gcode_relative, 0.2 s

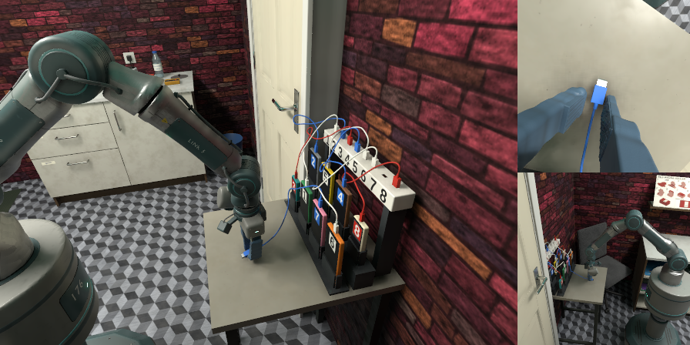R 629 -15 760, 0 11 -99, -16 98 11, 24. Base. Camera 559 -602 1360, 15 84 -52, 97 -22 -6

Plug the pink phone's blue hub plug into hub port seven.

G91 G1 X0.2 Y0.1 Z-2.7
